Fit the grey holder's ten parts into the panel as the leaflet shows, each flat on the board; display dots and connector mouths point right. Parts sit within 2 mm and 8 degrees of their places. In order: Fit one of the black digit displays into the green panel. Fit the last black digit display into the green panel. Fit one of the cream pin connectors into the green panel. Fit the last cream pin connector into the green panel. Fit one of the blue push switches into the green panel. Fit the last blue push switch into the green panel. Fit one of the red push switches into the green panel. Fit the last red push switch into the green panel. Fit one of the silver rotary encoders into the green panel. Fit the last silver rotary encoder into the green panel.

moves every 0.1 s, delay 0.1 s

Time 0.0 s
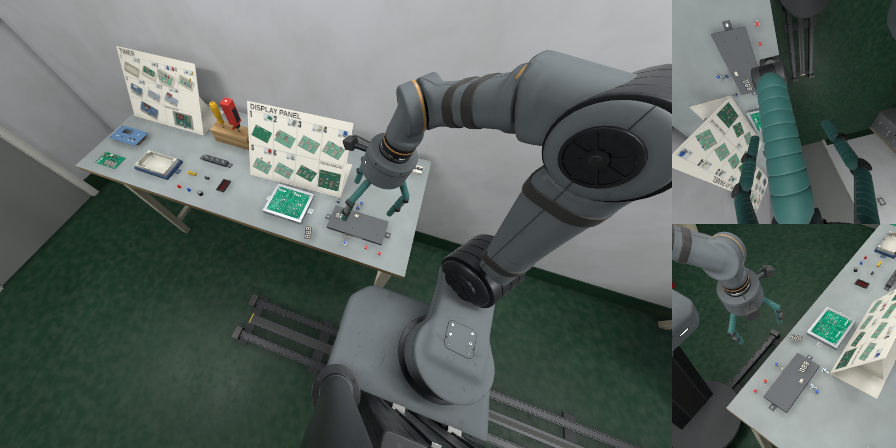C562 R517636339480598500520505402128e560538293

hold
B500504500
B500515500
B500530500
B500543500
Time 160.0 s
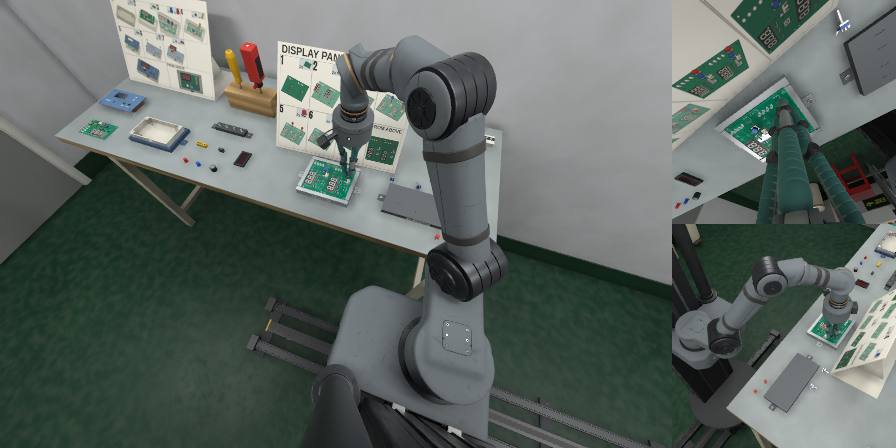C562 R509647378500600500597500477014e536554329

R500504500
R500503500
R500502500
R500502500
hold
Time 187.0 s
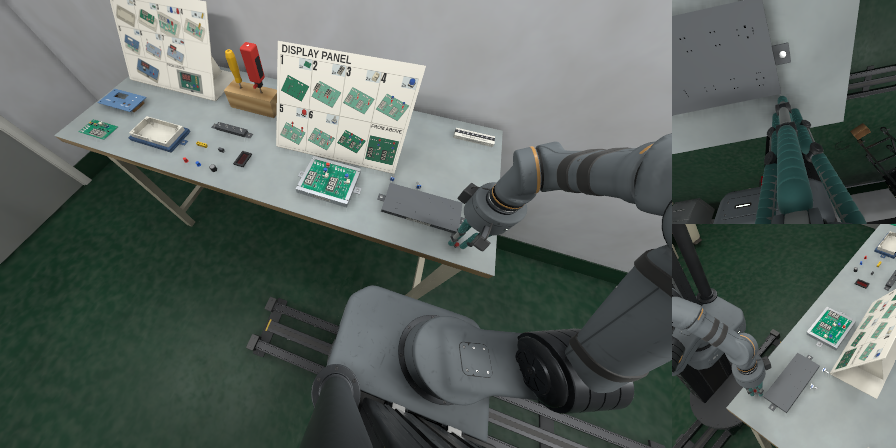C562 R583654321500600500598500521020e585543275

hold
hold
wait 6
R500499500
R500497500
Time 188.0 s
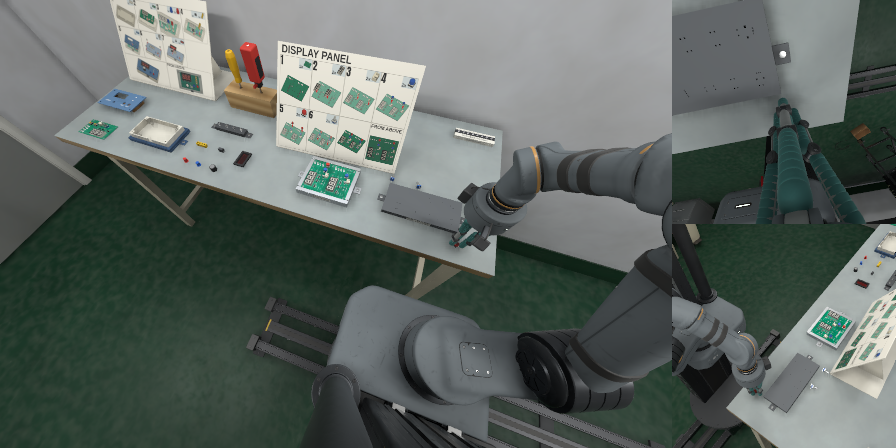C562 R583654321500600500598500521014e585543275

R500494500
R499490501
R495484503503501499500
R491478507506502498500
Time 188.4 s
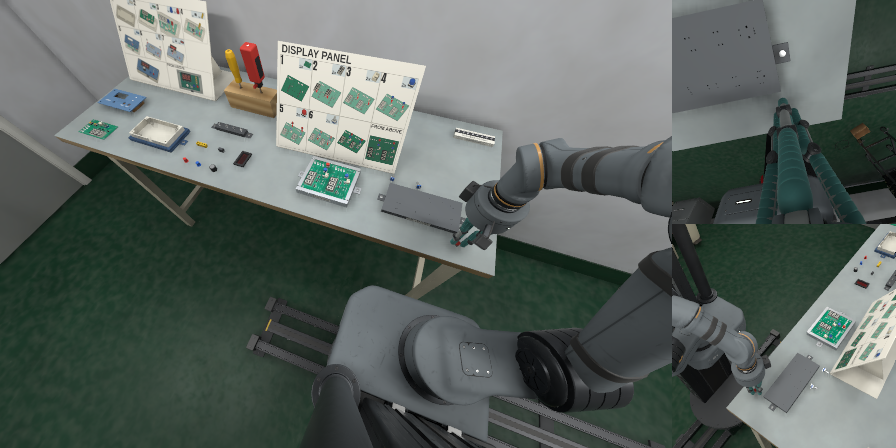C562 R583650321501600501598499521014e585541271

R481475513512505497500
R471475522517509496500
R462478529518512499500
R456483535517514504500e487503499
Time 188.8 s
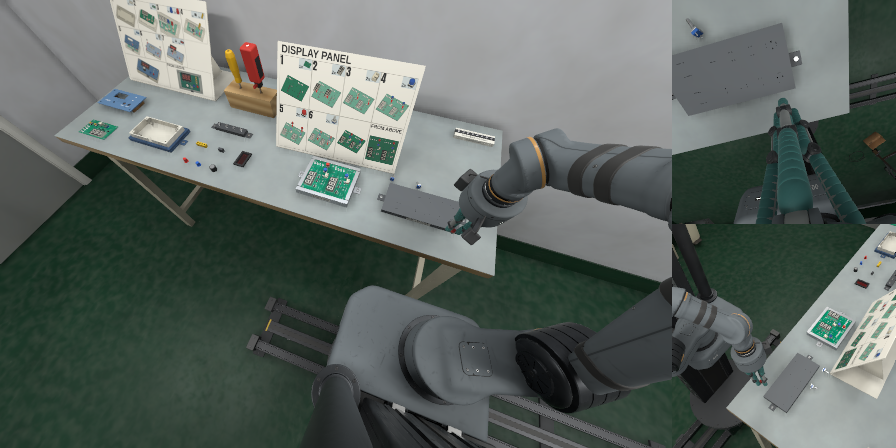C562 R573640329507598521599491510014e582539264

R453488539512515508500
R452492539506514511500
R452495541503514512500
R453498542503514511500
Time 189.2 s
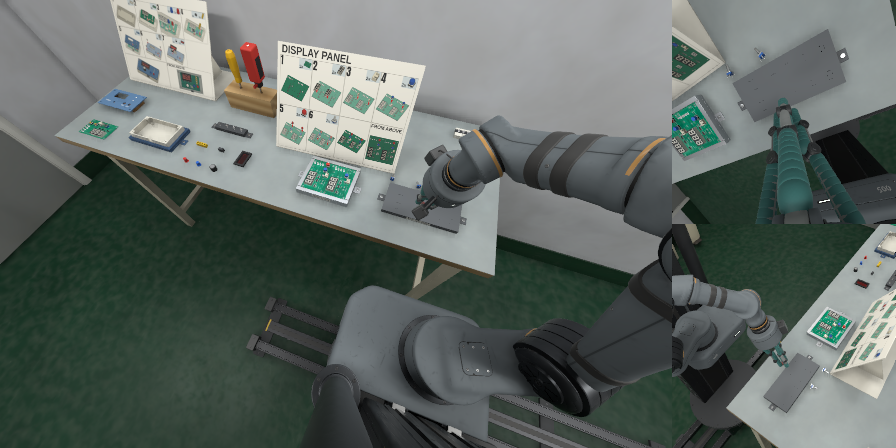C562 R553635345503594533599502487014e574542275

R453501541502514511500
R454503541500514510500
R455506541494514508500
R457509540488513505500
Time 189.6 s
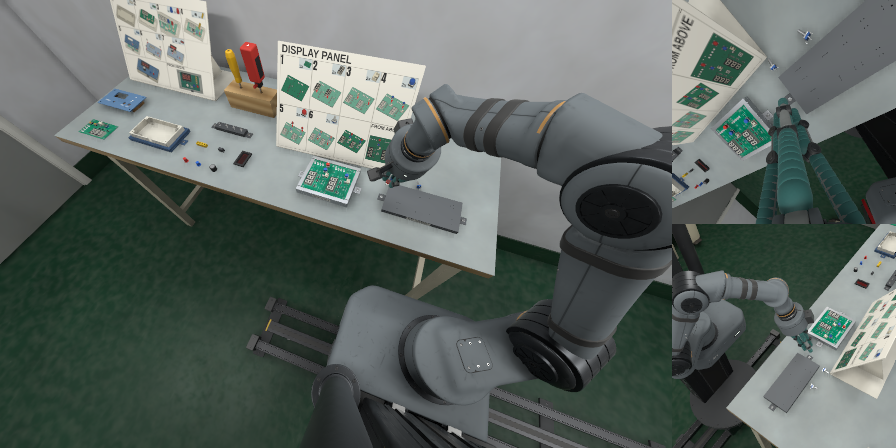C562 R532635363496594533593515466014e563550295

R461513538483512502500
R465515534481511499500e457538575
R472516526484507498500e462536562
R481518517490504498500e472525541
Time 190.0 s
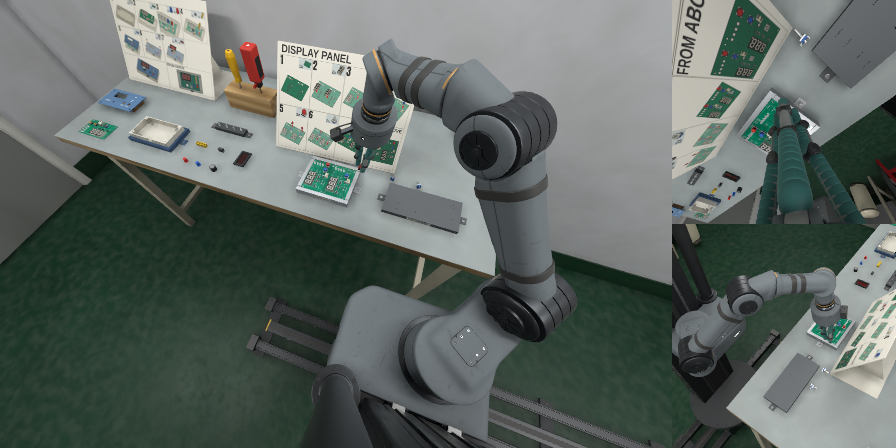C562 R515640378499600507585505448014e546564326

R490515509495502499500
R496511504
R499507502
hold
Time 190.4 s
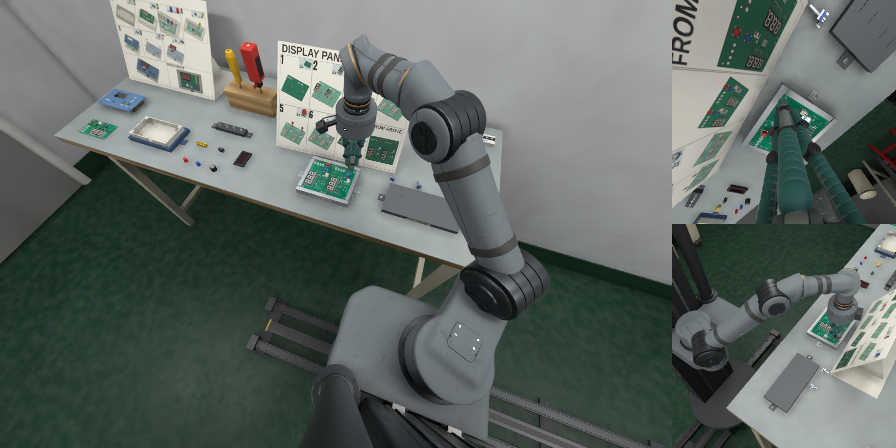C562 R511646382500600500584500445014e541569332

R500501500
hold
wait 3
R500502500
R500504500
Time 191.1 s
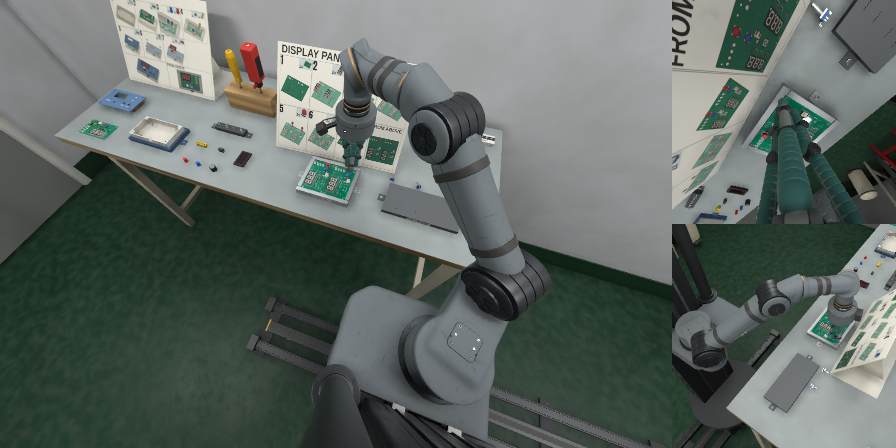C562 R511647382500600500584500445014e541569332

R500505501
R500505501
R500504500
R500503499
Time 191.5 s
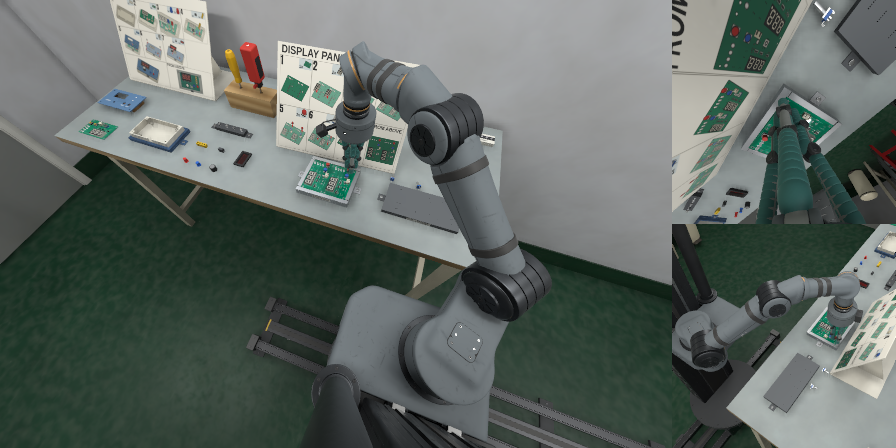C562 R511649383500600500584500445014e541570332

R500502500
hold
hold
R500500500
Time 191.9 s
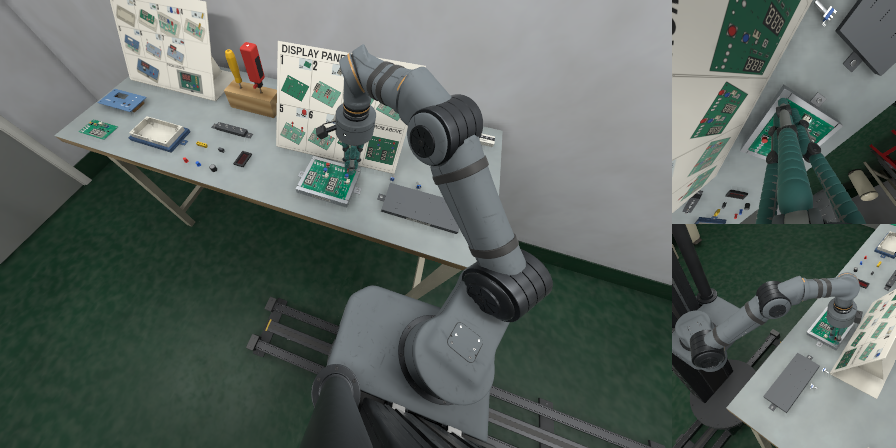C562 R511650383500600500584500445014e541570332

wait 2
R500501500
hold
R500501500
R500501500
hold
R500501500500500499510
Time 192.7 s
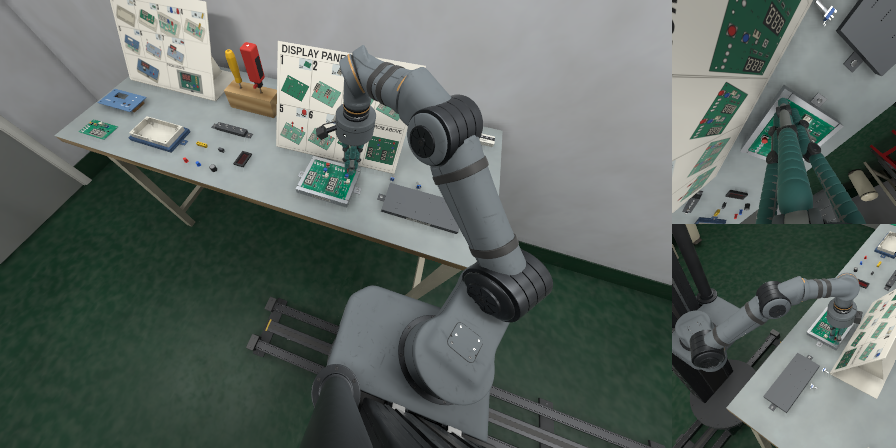C562 R511650383500600500584500445014e541570332

R500501500500500499506
hold
hold
hold
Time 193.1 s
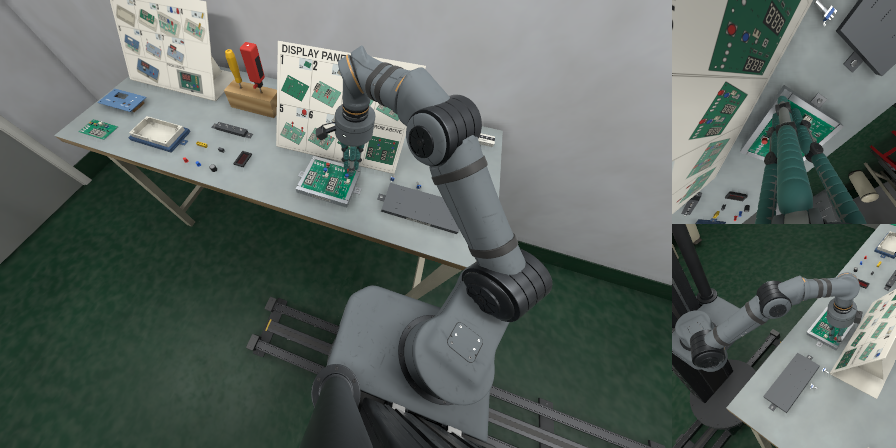C562 R511650383501600500584499445021e541571332

hold
R500499501
R500497500
R500494500
R500491500
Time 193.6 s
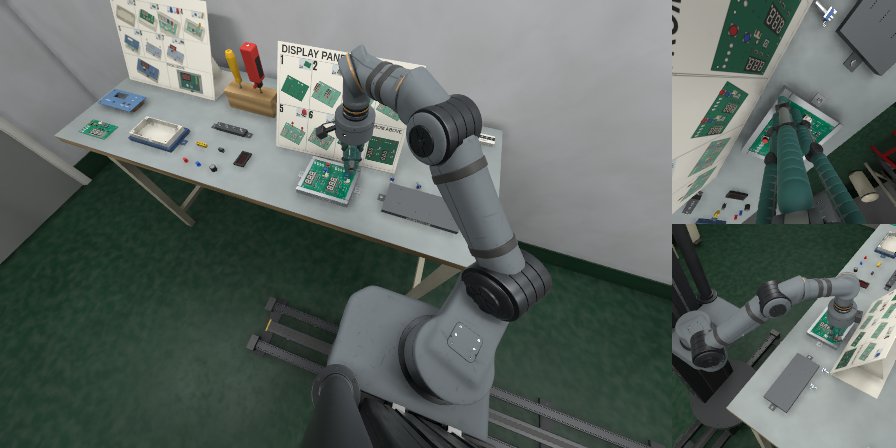C562 R511649383501600500584500445020e541570332

R501489500
R502487499503498501500
R506483498513492503500e520479468
R511479496524486505510
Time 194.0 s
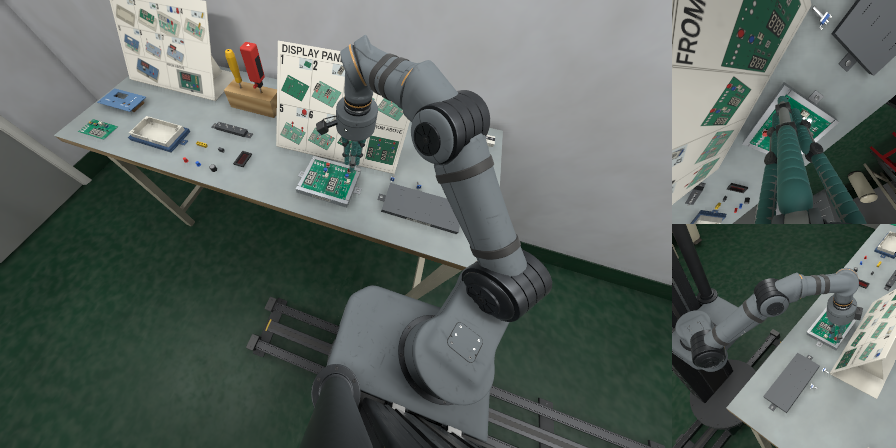C562 R513643382499600509586505450021e545565325

R516480493529479503500
R518484492530473498500
R518488493523468490500
R521491494515465483500
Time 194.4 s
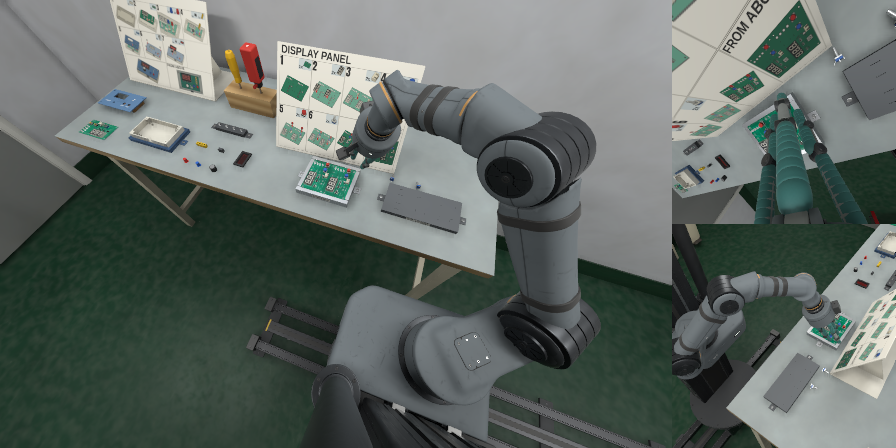C562 R520636380491588546599514492031e559555300

R524495496509464479500
R526498497504464477500
R527501497501465477500
R525504497497466478500
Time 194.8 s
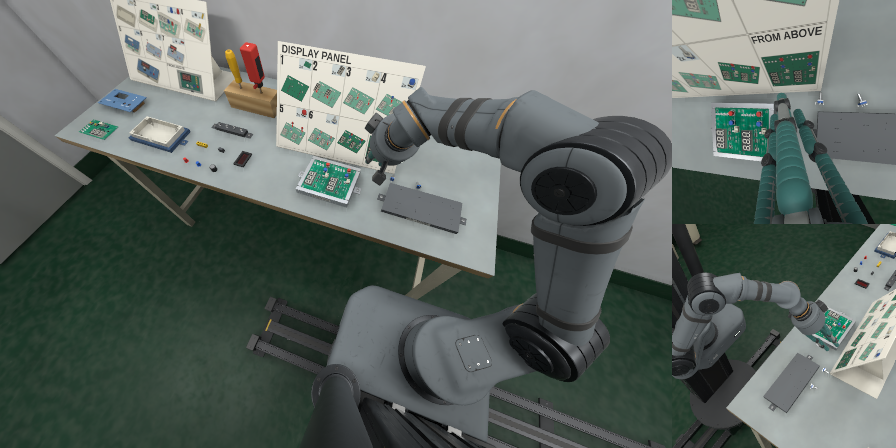C562 R531635378493587549587481546031e565549294

R522506498489470483500
R518507500482475488500
R514508502477478492500
R513510502472479496500
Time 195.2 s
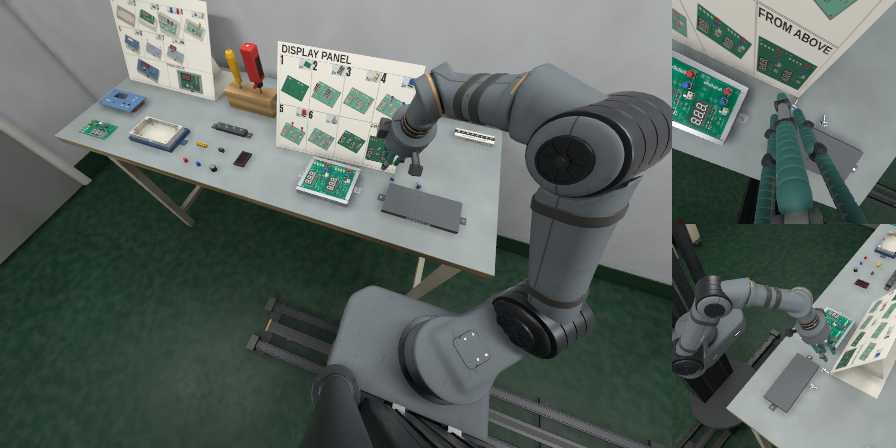C562 R540638377494597525557482581031e566550307

R511512502469481499500
R510516503470485502500
R508519502474490503500
R505518501485495502500
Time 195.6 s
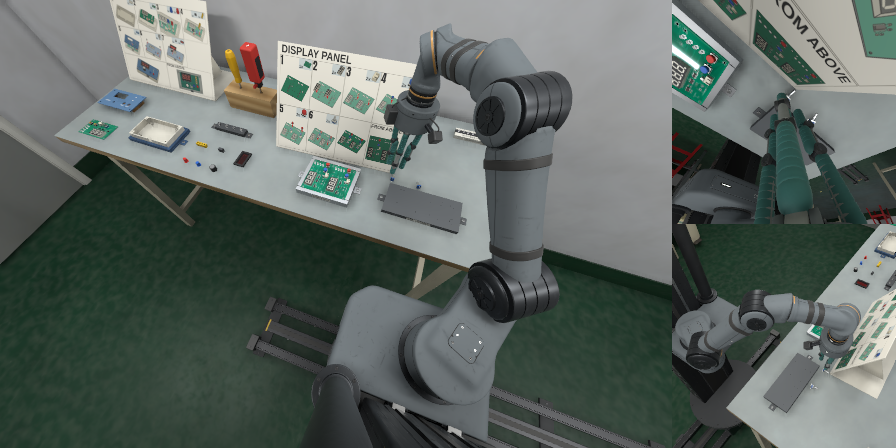C562 R544644378491598480536522591031e562563335

R502515500495499500500
R501509498499500499500
R500504499
R500502501
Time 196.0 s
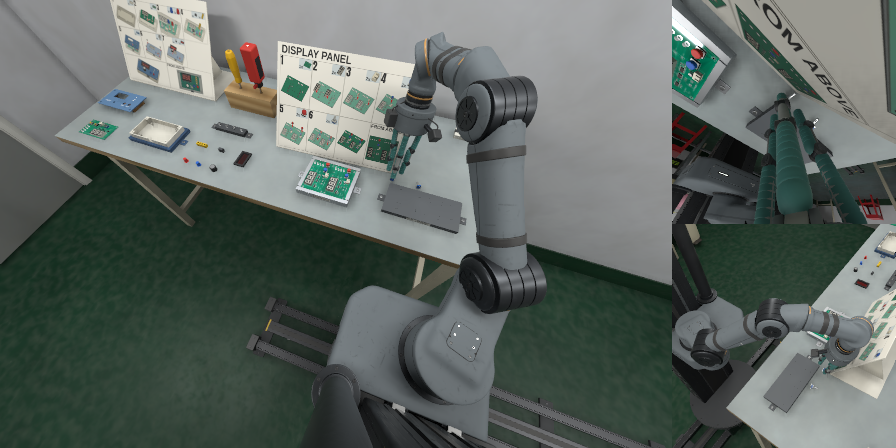C562 R545648378491596475534527590030e561566339

hold
hold
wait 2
R500502499500501500492
R499504498
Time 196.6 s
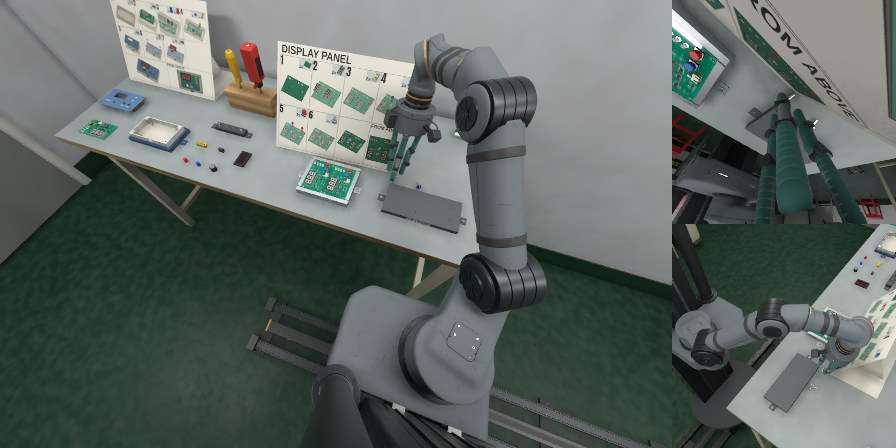C562 R545649378491596475535526590030e561566339

R499506497500501500500
R499507497
R500508498
R499507498
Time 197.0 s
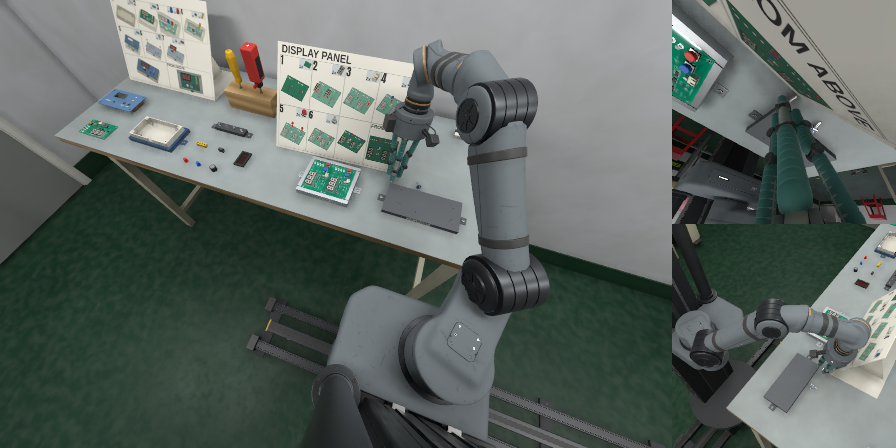C562 R545652377491596475536526590022e562567338

R499505499
R500503499
hold
R500501500
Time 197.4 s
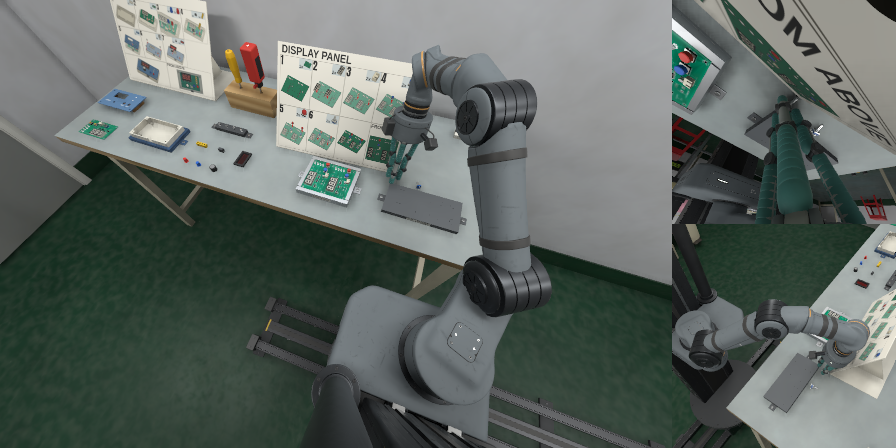C562 R544653376491596475536526590022e562567338

hold
R500500500500500500490
hold
hold
hold
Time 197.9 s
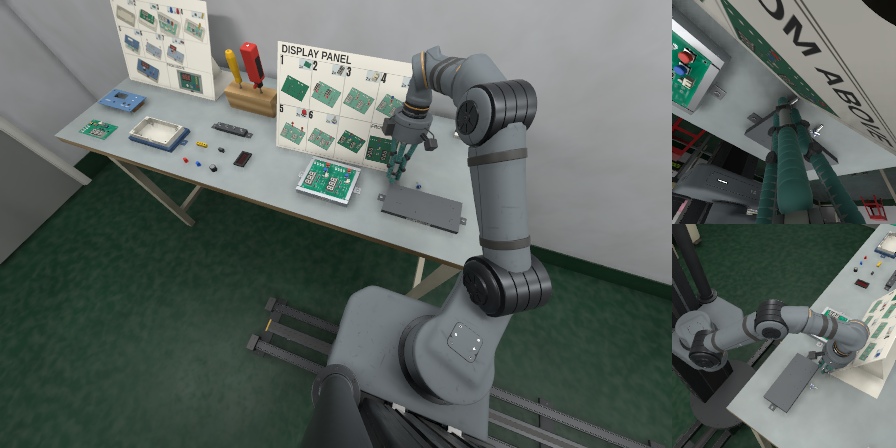C562 R544653376491596475536526590016e562567338

hold
hold
R500500500500500500506
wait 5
R500499500
R500497500
R500494500
R500493500
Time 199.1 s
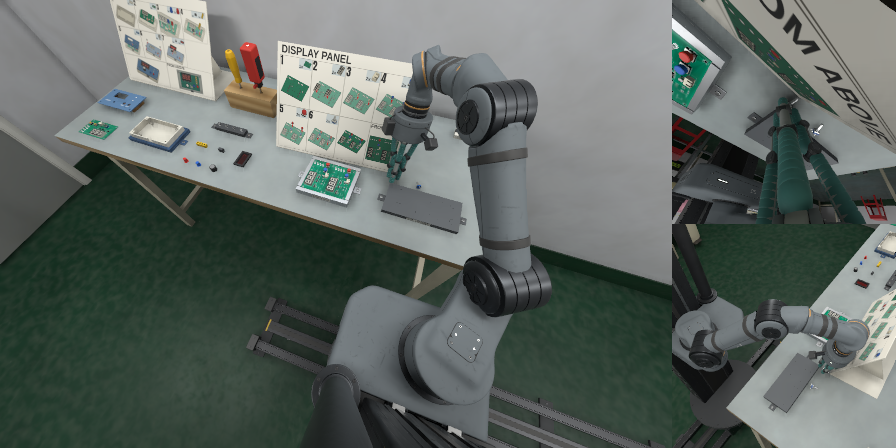C562 R544652376491596475536526590016e562566338

R500491499500501500500
R500488497500503500500
R501485492501512499500
R503483485502524498500
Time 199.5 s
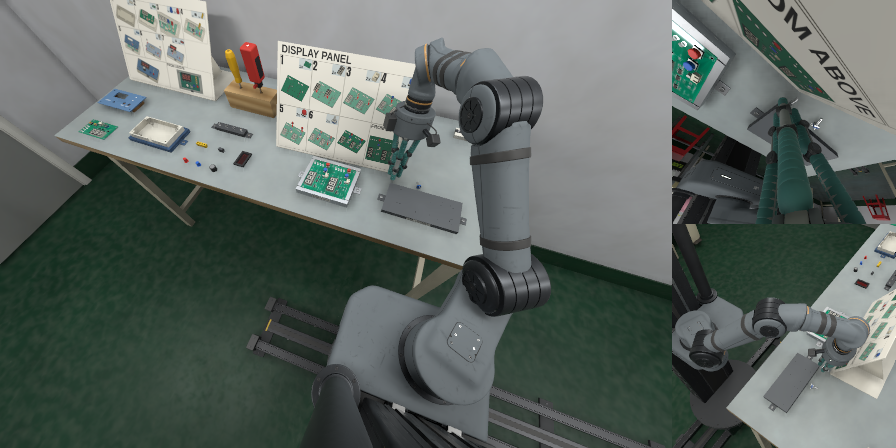C562 R545648375490597477540526588016e563563334

R505485479503534498500e519480463
R505489475503540498500
R505494473502543500500
R505498473501545502500
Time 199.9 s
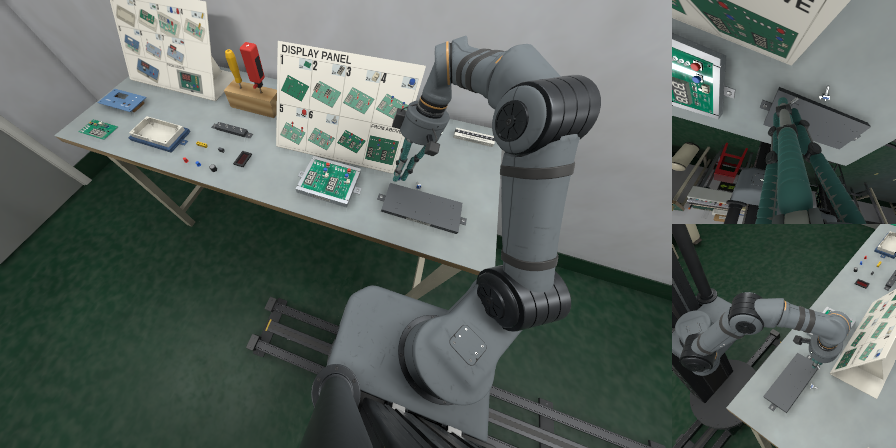C562 R546642366484598489580520556016e571553316

R506502473500544503500
R506504473499542504500
R504508477498534505500
R504511483498524504500
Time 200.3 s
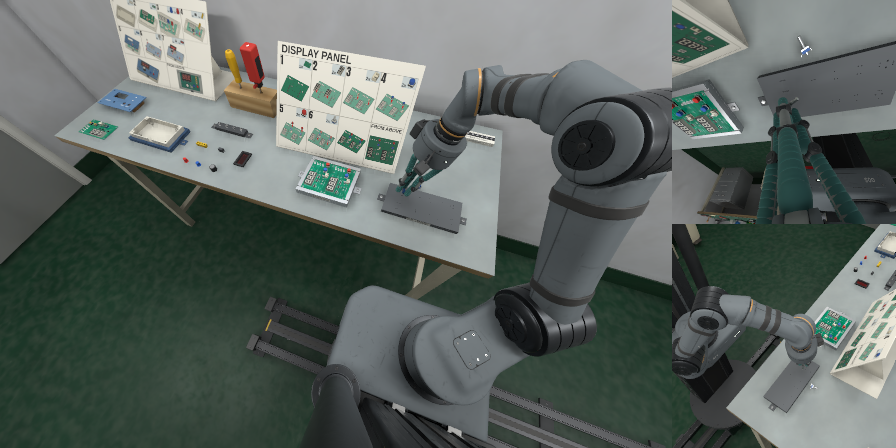C562 R549644354476597502597524497016e577547299

R502510491499513502500
R501508496
hold
R500502500
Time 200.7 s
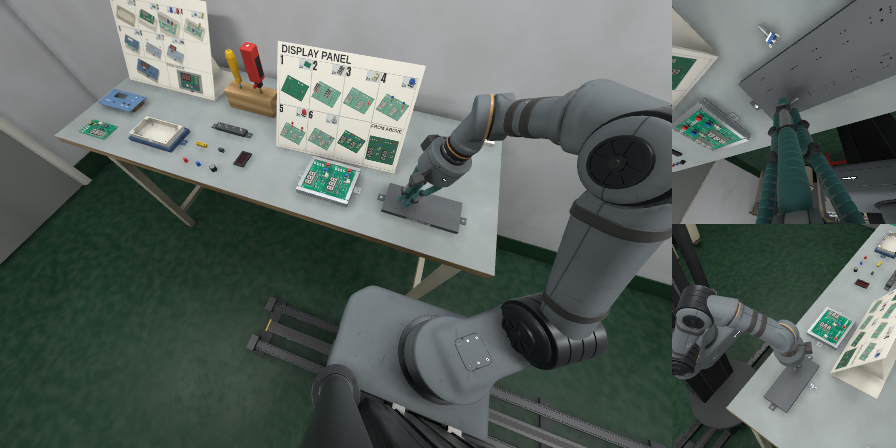C562 R549648351474597505595526481016e578547297

R500501500500500500500
hold
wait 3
R500501500
R500502500
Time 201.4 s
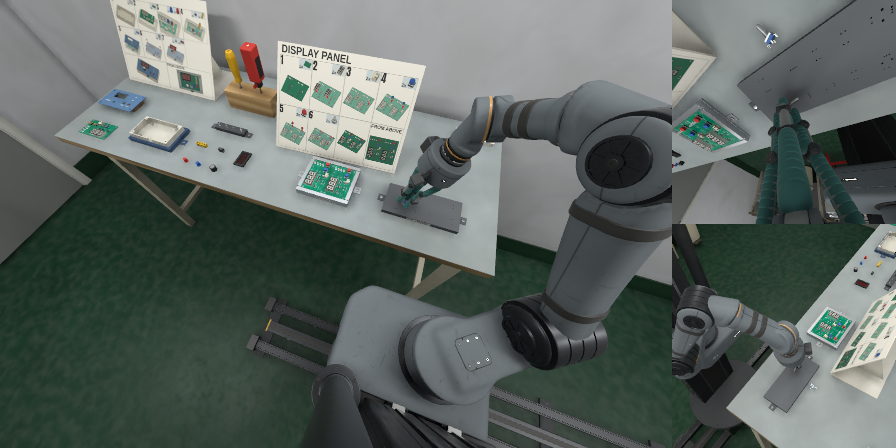C562 R549648351474597505595526481016e578547297

R500503500
R500502500
R500502500
hold
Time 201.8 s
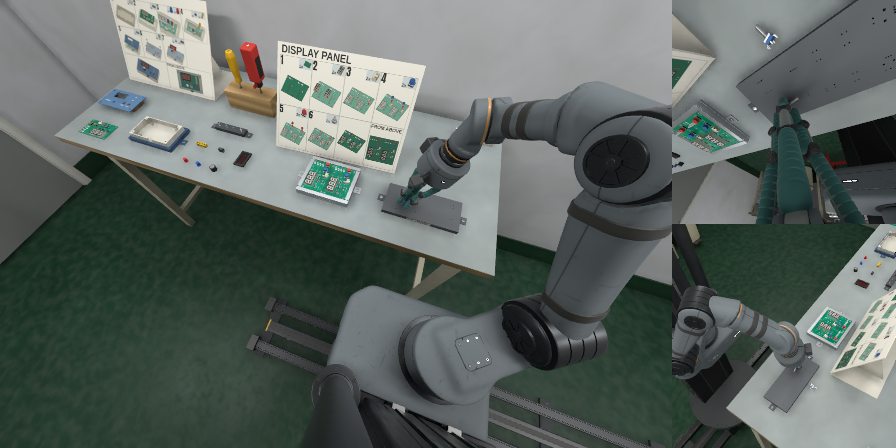C562 R549649351474597505595526481016e578547297

R500501500
R500501500
R500502500
hold
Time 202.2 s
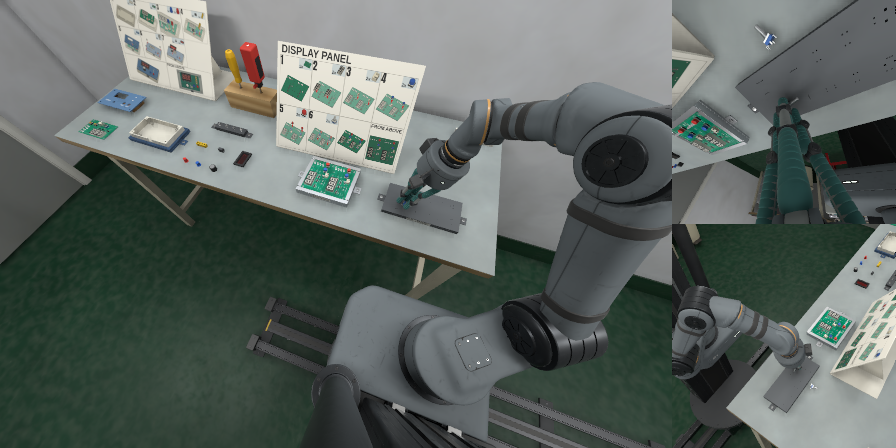C562 R549650351474597505595526481016e578547297

R500501500
R500500500
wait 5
R500500500500500500510
R500500500500500500505
hold
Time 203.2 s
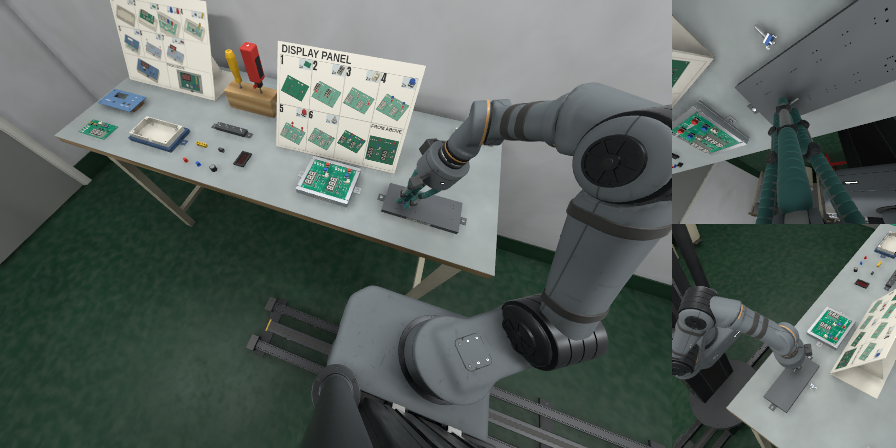C562 R549650351474597505595526481018e578547297

hold
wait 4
R501499500
R501497500500500502510
R503496499502500510500
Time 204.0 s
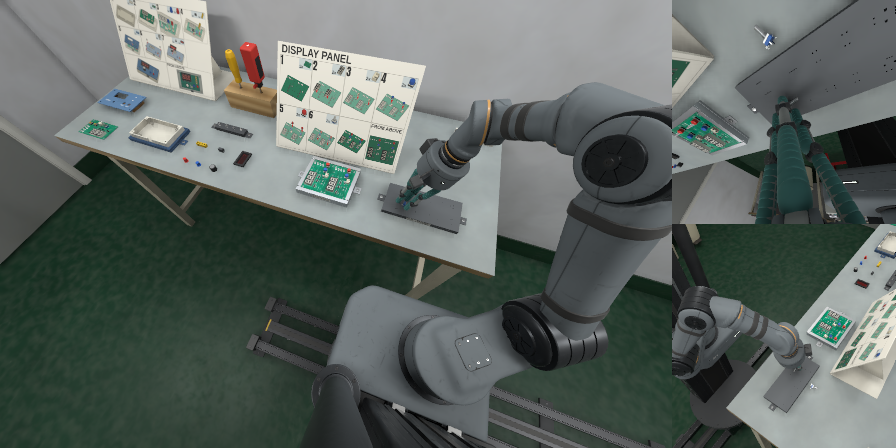C562 R550649350473596505594527481021e579547297

R505496498503501517500
R507496497504501522500
R507497498505501525500
R506499499506501526500
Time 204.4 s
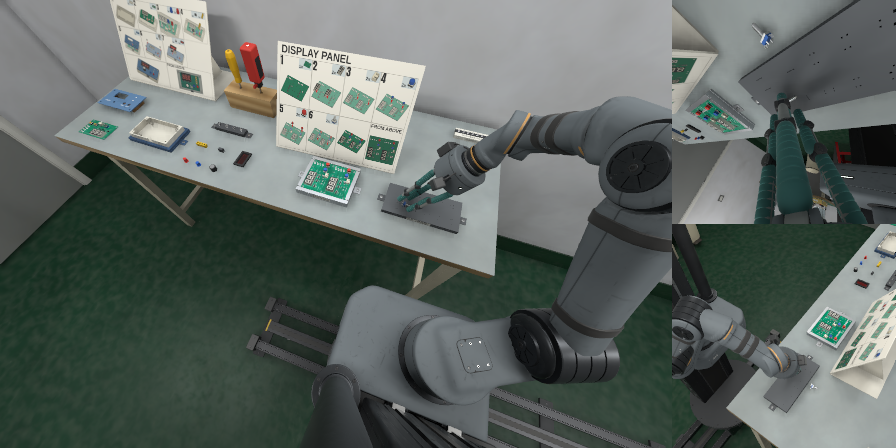C562 R552648349446583511582555482031e589550295

R506500499506502526500
R505500499505501522500
R505500500504501517500
R502501500502501510500
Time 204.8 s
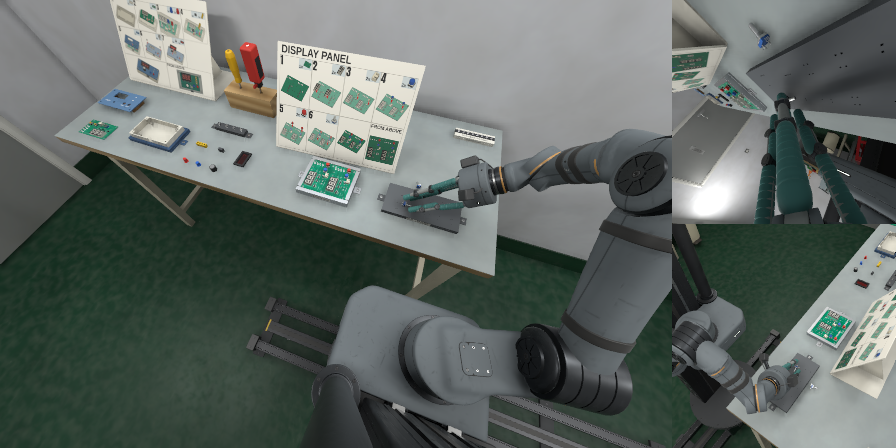C562 R554648349423561518559579487031e600559298

R501501500
hold
hold
hold
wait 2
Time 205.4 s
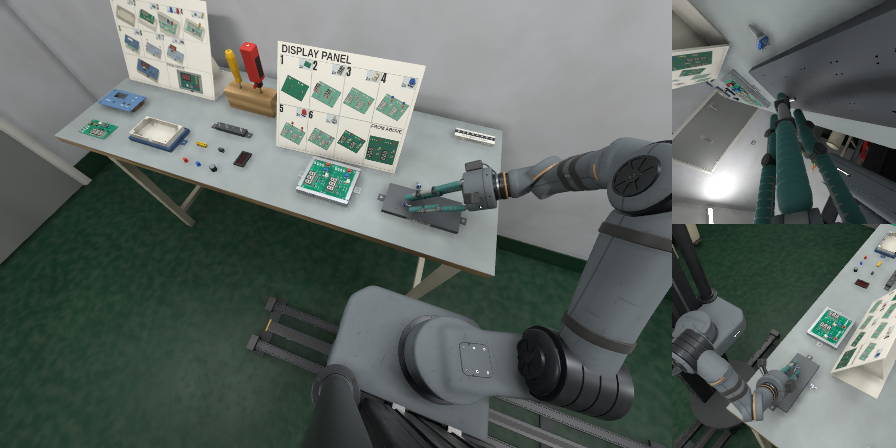C562 R554648349421558519557581487031e601560298

R499501500500501500492
R498502501500503500500
R497502502500503500500
R496503501500502500500
R496503501500502500500
